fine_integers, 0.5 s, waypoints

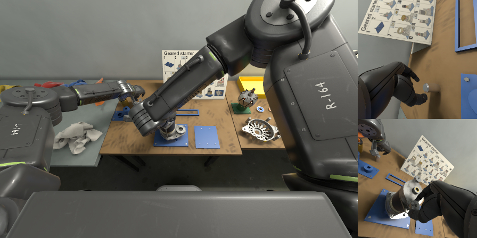R 385 60 208, 0 0 -100, 95 -32 0, 12, tips 14 22 104, 13 56 105, 6 38 52, -9 36 47, -18 35 43. L 665 252 67, 23 29 -93, -79 62 0, 21, tips 13 -16 104, 13 -63 106, 5 -37 63, -8 -34 56, -18 -33 50. Base. Head 0 56. Camera 126 2 626, 56 0 -83, 0 -100 0
38503,5989,20790,-25479,-18366,44,1199,1361,2222,10431,1302,5560,10491,561,3801,5246,-858,3578,4711,-1814,3466,4281,66540,25231,6681,-12197,25044,2317,2096,1260,-1625,10411,1283,-6275,10565,548,-3688,6271,-846,-3425,5580,-1819,-3268,5040,0,0,0,4,9784

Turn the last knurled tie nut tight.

38516,6001,20780,-25466,-18384,68,1818,1348,1742,10446,1264,5867,10512,563,3822,5216,-794,3452,4760,-1779,3467,4271,66529,25214,6698,-12197,25044,2319,2055,1248,-1611,10379,1283,-6259,10567,547,-3688,6299,-849,-3426,5592,-1801,-3270,5044,-8,15,11,12,9760
